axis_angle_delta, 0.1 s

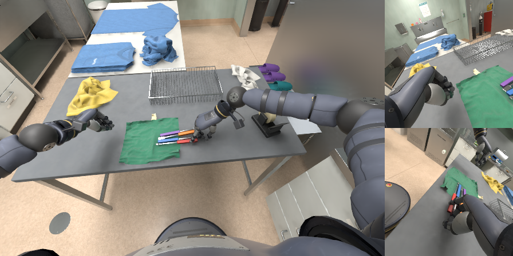R 476 -94 861, -10 1 -99, 0 100 1, 25, tips 15 36 124, 21 103 125, 4 51 125, -13 51 122, -28 66 109. L 519 271 938, 19 -37 -91, -98 0 -20, 0, tips 14 -43 123, 22 -52 126, 4 -50 125, -13 -51 122, -27 -53 109. Base. Head -6 54. Camera 121 -8 1438, 58 -6 -81, -10 -99 0

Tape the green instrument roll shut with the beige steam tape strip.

right position: -0.1 0.2 -0.9; rotation: -0.99 0.10 0.00 1.7; gripper: 2.1; thumb: 0.0 0.4 0.0; index: -0.1 0.1 0.0; middle: 0.0 0.0 0.0; ring: 0.0 0.0 0.0; little: 0.1 -0.6 0.0
left position: 0.1 0.0 0.0; thumb: 0.0 -0.1 0.0; index: 0.0 0.3 -0.1; middle: 0.0 0.0 0.0; ring: 0.0 0.0 0.0; little: 0.0 0.0 0.0
base: 0.0 0.0 0.0
head: -0.2 0.0
